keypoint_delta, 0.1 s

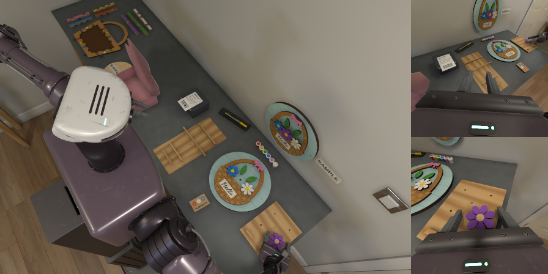R 356 1169 137, 39 58 71, 88 0 -48, 82. L -222 955 636, 86 51 -1, -1 0 -100, 30. Base. Camera 2063, 4 88 47, 100 -4 0

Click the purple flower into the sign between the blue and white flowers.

R499500501523500488481500510 L500500500 B500500500
